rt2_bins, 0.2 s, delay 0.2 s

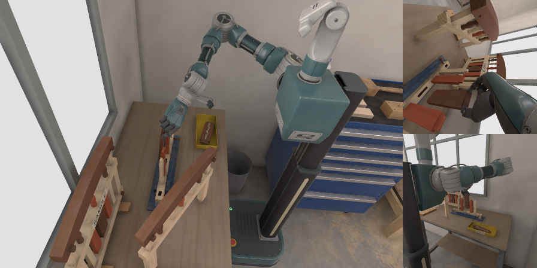R 535 35 245, 58 -1 -81, 1 100 0, 23, tips 15 20 124, 15 72 125, 6 45 63, -10 43 56, -22 42 51. Base. Camera 428 756 951, -4 -72 -70, -99 -4 9

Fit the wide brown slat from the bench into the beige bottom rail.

0 126 128 125 128 128 128 232 128 128 128 128 128 128 128 128 128 128 128 128 128 128 128 128 128 128
